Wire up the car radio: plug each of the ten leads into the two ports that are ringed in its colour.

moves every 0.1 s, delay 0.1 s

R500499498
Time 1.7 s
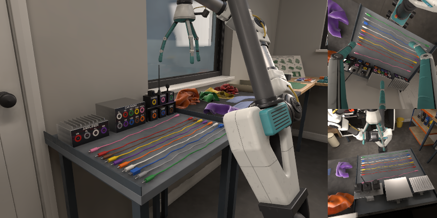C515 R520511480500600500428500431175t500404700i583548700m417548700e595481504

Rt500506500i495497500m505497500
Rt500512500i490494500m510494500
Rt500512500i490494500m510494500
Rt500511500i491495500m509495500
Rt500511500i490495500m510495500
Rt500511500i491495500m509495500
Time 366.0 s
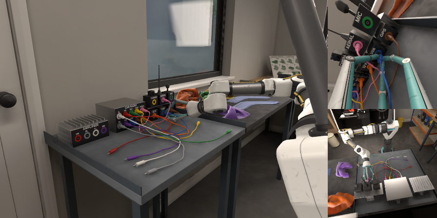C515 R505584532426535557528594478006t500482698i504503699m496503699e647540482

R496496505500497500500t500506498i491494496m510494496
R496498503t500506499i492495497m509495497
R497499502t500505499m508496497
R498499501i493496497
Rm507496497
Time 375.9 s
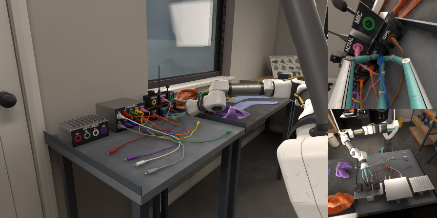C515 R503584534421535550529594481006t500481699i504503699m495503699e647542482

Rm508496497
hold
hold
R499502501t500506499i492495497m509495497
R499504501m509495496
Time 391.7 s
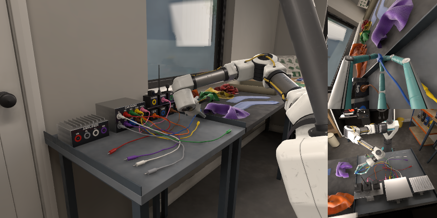C515 R546581533534541584485591462008t500478699i504502699m495502699e604518483

hold
Rt500503499i495497498m506498498
R501496499501496500500
R501491498501489500500
R501486497501482500500
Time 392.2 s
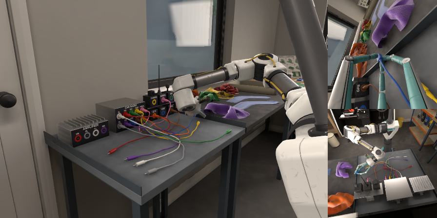C515 R546581533532541585486591462008t500478699i505502699m495502699e605518483

R499483495501478500500
R494484494501477500500
R489485493501478500500e539510501
R484487493502478500500e535515502
R480491493502478500500e530520503
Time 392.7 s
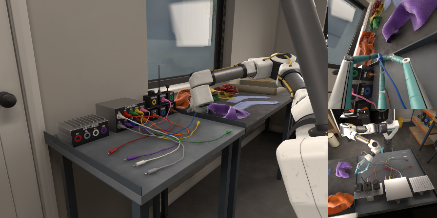C515 R542575532504540592498592460008t500478699i505502699m495502699e621518482

R478496493502477500500e529523503
R477500494501477500500e531524502
R478503495501478501500
R478505496501478501500
R478508497502477501500e530529500
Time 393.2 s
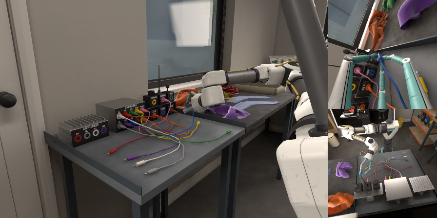C515 R530574529473538588511592464008t500478699i505502699m495502699e634526483

R479509498502477501500e531531499
R481511499501477501500
R481512500501477501500
R482511501501477501500i493497498m507497498
R484511501501477501500t500504499m507497497
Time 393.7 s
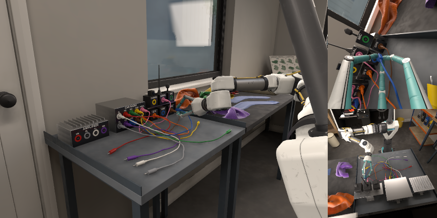C515 R518580528442536573522593472008t500478699i505502699m496502699e648539482

R484510500501480501500
R483509499501485501500
R484507498501491501500m507497497
R489504497
hold
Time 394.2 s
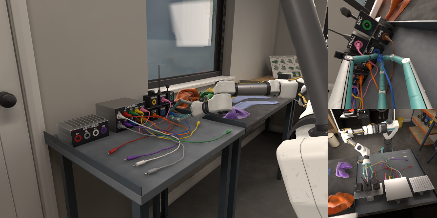C515 R511584528428535561527594478008t500478699i505502699m496502699e651542481

R499498498
hold
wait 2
R493500504500499500500t500505499i492496497m508496497
R487501509i491496496m509496497e485493505
R485501511e485492506
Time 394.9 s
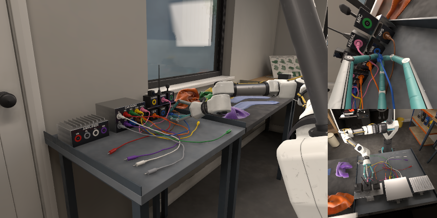C515 R508585529428535560527594478007t500479699i505502699m496502699e649541482

R489499509t500505499e486493504
R493498506
R495498504
R496498502i491496496
R497498502
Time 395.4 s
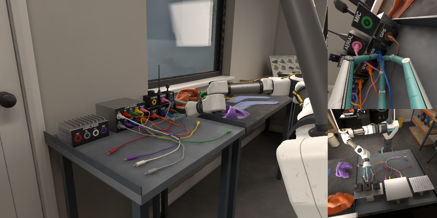C515 R505585532428535560527594478007t500479699i504502699m496502699e645539483

hold
R498499501
R498499500t500505499
hold
hold
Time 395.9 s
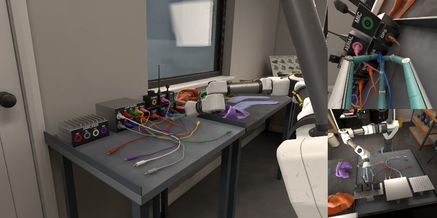C515 R504584533427534560527594478007t500480699i504502699m496502699e644539483

hold
R498500500t500509498i486492494m514492494
R497501501t500513496i481490491m519490491
R497501502i481489491m520489491
R497501502i481489491
hold
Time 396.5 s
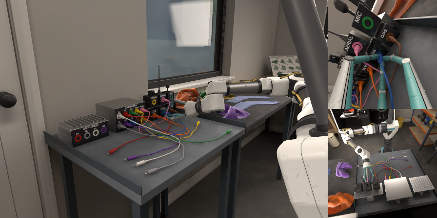C515 R504585533427534560526594478005t500481698i504502699m496502699e644539483

hold
R497502502t500516495i476486487m524486487
R497503502t500529489i461478476m539478475
R497504503t500537483i452473465m548473465
R496504504i452472465
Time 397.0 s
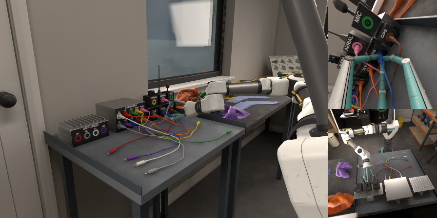C515 R503585533427534560526594479004t500483697i503502699m497502699e643539483

R495504504
R494504505
Rt500531488i456473470m544473469
Rt500526491i462476475m539476474
Rt500521494i467479480m533480480
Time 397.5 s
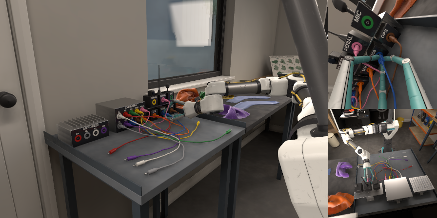C515 R503585534427533560526594479003t500485695i503503699m497503699e642539484

Rt500515496i473483485m527483484
Rt500510498i480487489m521487489
R497503504499500499500t500505500i486491493m515491493
R498502502499498499500t500501502i492494497m509494496
R499501501499496499500
R501500501499492499500
R501499501499490499500e510505497
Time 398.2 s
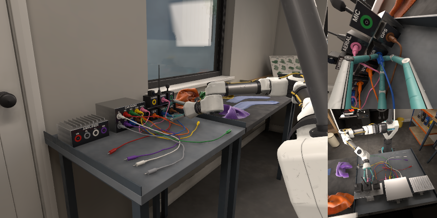C515 R502585534426534558527594479007t500479698i504502699m496502700e643539484

R501499502t500506499
R500500501500496500500t500507498i489495495m512495495
Rt500508498i488494495m513494495
R499500499t500509498i486493494m514493494
Rt500510497i485492493m516492493
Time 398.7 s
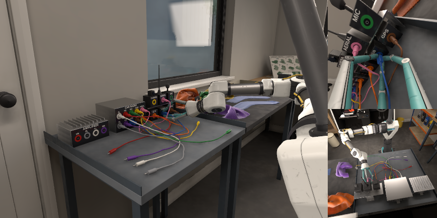C515 R503585534421534551528594481007t500479698i504501699m495501700e646541483

Rt500511497i484491492m517491492
R501499498t500512497i483491492m519491492
R503499496t500513497i481490491m520490491
R506499493t500514496i480489490m521489490
R510499489t500514496i481490491m520490490
R515499485t500511497i484492492m517492492
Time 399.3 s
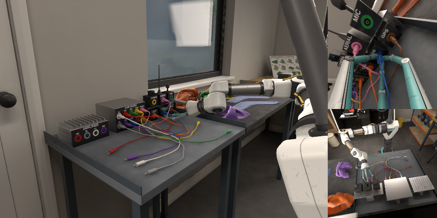C515 R503585534421534551529594481006t500480698i504501699m496501699e648541482

R520497481t500509498i486493494m515493494
R525495477t500508498i487494494m513494494
R527494474500501499500t500507498i488494495m512494495
R522494477499507498500i489495495m512495495
R515493482498514497500m511495495
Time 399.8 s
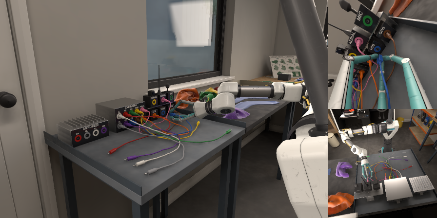C515 R514584525422535552529594481006t500479699i504501699m496501700e659547477

R509492486497520497500t500506499i490495496e482484509
R509492488497522497500m510495496e474478511
R511491490497523497500i490495496
R513491491497523496500
R514492494496523496500
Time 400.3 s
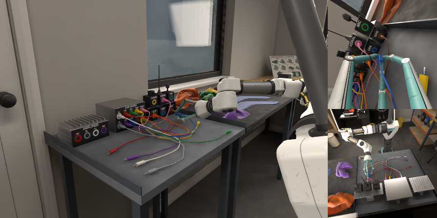C515 R519582521439540568526592470007t500479699i504501699m496501700e652541480

R515493495496523497500i490496496
R516494497496523497500
R515495498496523498500e465479505
R515496500496523498500
R515496502496523498500
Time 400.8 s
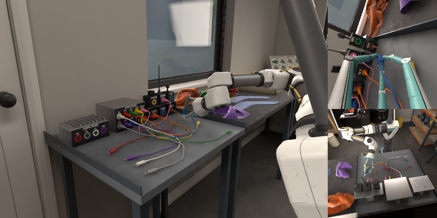C515 R528580521466547582518588457007t500479699i504501699m496501700e637531484

R515498504495523498500
R514500506495523499500
R513501506495523499500
R512502507496523500500
R510503507496523500500
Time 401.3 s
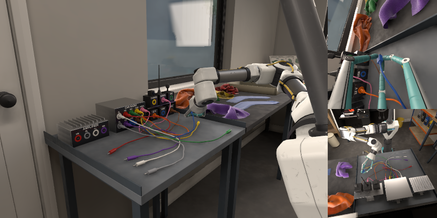C515 R537581523499554584501584446007t500479699i504501699m496501700e621525485

R508504507496522500500e471497501
R506505506495522500500e470493499
R505505506495522501500e469490496
R503504506496523502500e468488495
R502504506496523502500e468491495
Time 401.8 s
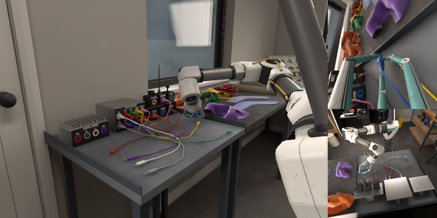C515 R541584526524559577483581443007t500479699i504501699m496501700e611523485

R500504505496522502500e470495496
R500503504496521502500t500504499i493497497m507497497e472498496
R500501502498515502500t500501500i498499499m503499499
R500499500t500499500i501500500m499500500
Rt500499500i501500500m499500500
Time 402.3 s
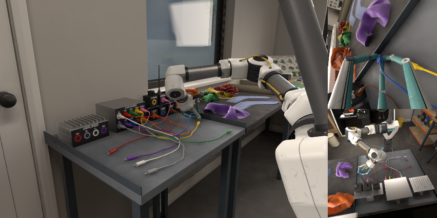C515 R543586528545564562463577447008t500479699i505502699m496502700e599520482

Rt500498500i501501500m498501500
Rt500498500i502501500m498501500
Rt500494500i506504500m494504500
Ri510506500m490506500
Ri510506500m490506500
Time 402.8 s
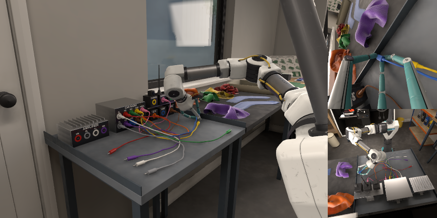C515 R543586528545564562462577448019t500473699i510505700m490505700e598520482

Rt500501500i507505500m493505500
R500499499499500500500t500503500i505504500m495505500
R501497500495500504500t500504500i504504500
R501494500490500507500t500504500i503504500m496505500
R502491501486500510500t500504500i503505501m497505501
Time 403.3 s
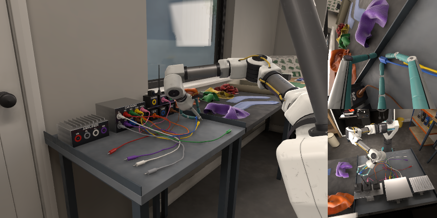C515 R543586528545566561461576447029t500474699i517508699m483508699e599520483

R502490501484500511500t500504500
R502490502484500512500i499500501m500501501
R503489501485499511500i498498500m501498500
R502485495490497507500t500502500i496497499m504497499
R500481489496494503500t500507498i492494497m509494497
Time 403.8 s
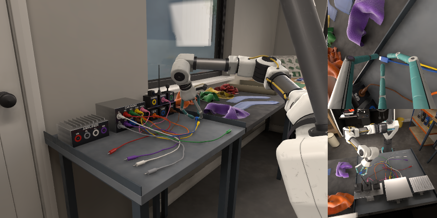C515 R543583528531585542450553431030t500479699i518511700m481511700e610521484

R498481482501488500500t500501500i498498500m502499500
R498484478504483498500t500498501i502501501m498501501
R499489477505480498500e515493497
R499493478505479498500e518497498
R500497480505479498500e520501499
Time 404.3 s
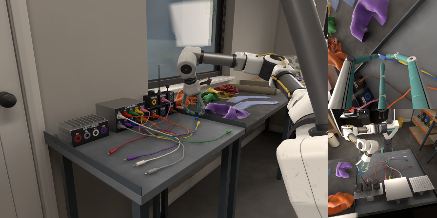C515 R542577521522584550466554423026t500480700i517510699m483510699e616518483

R500500483504480498500e519506501
R500501489503486499500e514505501
hold
hold
hold
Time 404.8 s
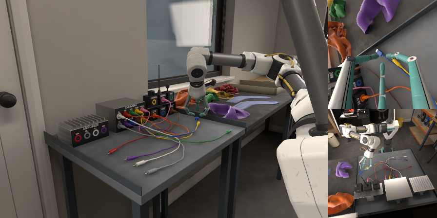C515 R541577516511581558485559421027t500480700i517510699m483510699e622519483

hold
R503501510
R504505521
R505511527
R504514524
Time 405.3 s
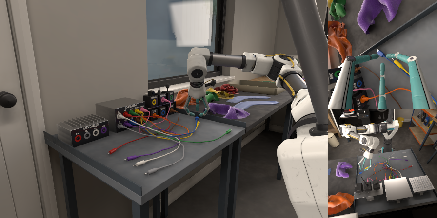C515 R542578521512581557485559420027t500480700i517510699m483510699e623521483

R503515514
R502514505
R500513500
R500511499
R500508499
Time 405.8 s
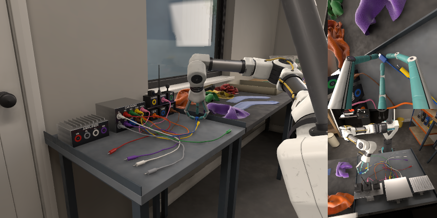C515 R543585526511581557485559420027t500480700i517510699m483510699e624524484

R500505499
R501505499
Rt500503500i498502501m501502501
R501504500t500506500i496501501m503501501
hold
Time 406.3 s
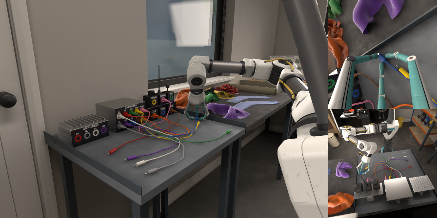C515 R542586525511581558485559421022t500482700i516506698m484506698e624525485

Rt500506500i496501501m504501501
Rt500501500i500504501m499504501
Rt500503499i497502500m503502500
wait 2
R501482502499503500500e496493498
R501464505498506500500e492486496
R502457515497511501500e489483495
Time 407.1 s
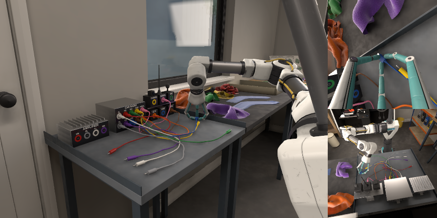C515 R543584526512581557483558420015t500488699i514506699m486507699e623523484

R504467521497513501500
R506493524497513501500
R505513519498511500500
R504517510499507500500
hold
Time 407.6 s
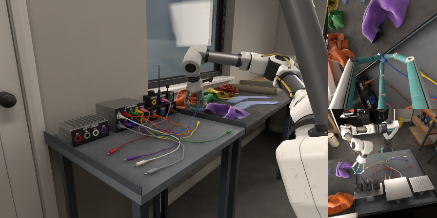C515 R545578535521584550469554422015t500488699i514507699m486507699e618521484

hold
Rm502500499
hold
R500502499501500500500i498500500m501500500
R499504496505500498500t500501500i499500500
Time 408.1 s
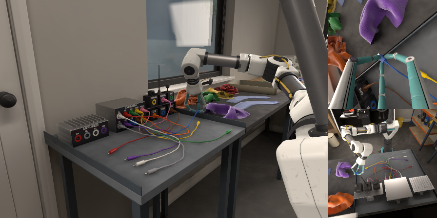C515 R545579535522584550468555423016t500487699i514506699m486507699e618521484

R498507494510500496500t500499500i501500500m500501500
R496509491514499494500t500499500i501501500m499501500
R497510491515499493500t500499500i502502500m498501500
R498510493516500493500t500499499i503503500m497502500
R498509495515500493500t500499499i504503500m497502500
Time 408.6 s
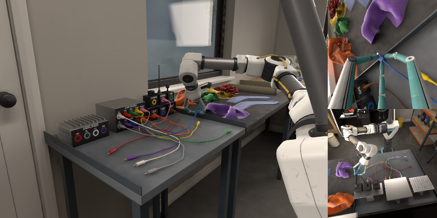C515 R545581534527572563472569433022t500482700i515507699m485508699e614520484

R499506496510500495500i502501500m499501500
Rt500503499
hold
Rt500501500i497500501m502500501
Rt500499500i496499500m504499500
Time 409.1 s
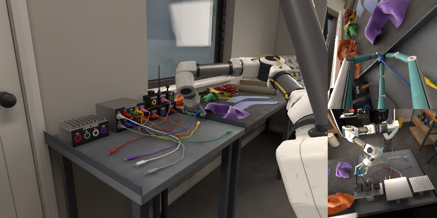C515 R545582533531563571476578442027t500479699i518508699m483509699e611520484

Ri495499500m504498500
Ri495498500m505497500
Rt500501500i496498500
Rt500501500i496498500m504498500
Rt500501500i495497500m504498500
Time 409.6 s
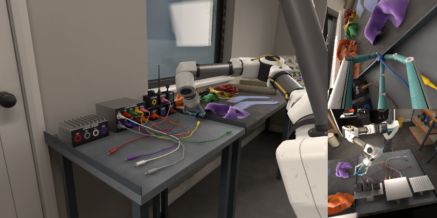C515 R545582533531563571476577441020t500476700i511507700m489506700e611520484

Rm504498500
Rt500501500i496497500m504498500
Ri495497500m504497500
Rt500501500m504497500
Rt500504499i496498498m504498498
